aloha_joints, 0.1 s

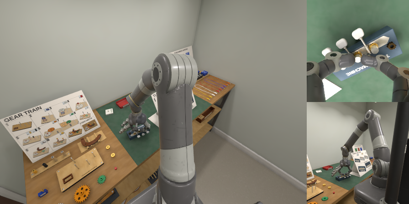R joints 32 26 25 118 -29 45 -62, 519 -88 47, 0 0 -100, 58 82 0, 9, tips 0 -17 158, 30 123 158, 0 15 160, -30 124 157. Torso joints 751. Base. Camera 12 112 767, 65 -40 -65, -53 -85 0
[0.558, 0.459, 0.431, 2.060, -0.509, 0.793, -1.089, 0.06, 0.000, -0.017, 0.158, 0.030, 0.123, 0.158, 0.000, 0.015, 0.160, -0.030, 0.124, 0.157, 0.751, 0.000, 0.000, 0.000]

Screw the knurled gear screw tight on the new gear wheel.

[0.499, 0.448, 0.361, 2.059, -0.456, 0.785, -0.835, 0.00, 0.000, -0.004, 0.150, 0.030, 0.116, 0.164, 0.000, -0.006, 0.146, -0.030, 0.116, 0.164, 0.751, 0.000, 0.000, 0.000]
